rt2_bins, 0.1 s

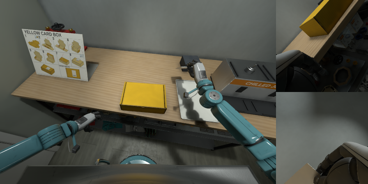R 607 -292 930, 85 3 -52, 52 2 85, 0, tips 15 44 123, 21 55 125, 5 55 125. L 344 241 742, 12 -7 -99, -86 49 -14, 52, tips 15 -13 124, 21 -81 126, 4 -80 125. Base. Head 0 54. Camera 150 0 1329, 58 0 -81, 0 -100 0

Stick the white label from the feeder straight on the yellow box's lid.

0 128 128 128 128 128 128 254 128 128 128 128 128 128 128 128 128 128 128 128 128 128 128 117 128 128 128 128 128 128 128 128 128 125 133 126 128 128
